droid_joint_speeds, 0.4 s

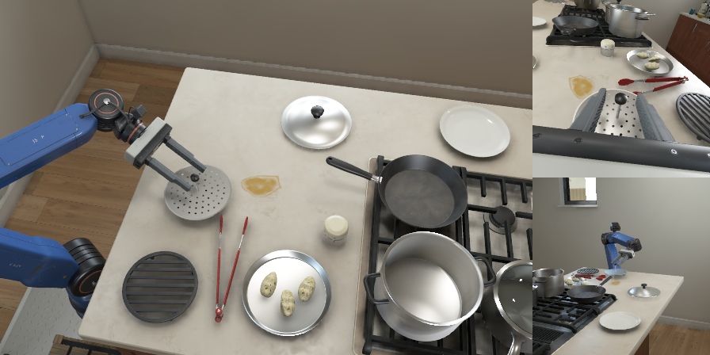R joints 36 -28 123 -66 72 -93, 404 -461 1012, -30 -86 -42, -95 33 0, 56. Camera -250 -787 2017, 56 12 -82, 19 -98 -1

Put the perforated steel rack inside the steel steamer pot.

[0.02, 0.00, 0.01, 0.00, -0.02, 0.00, 0.88]
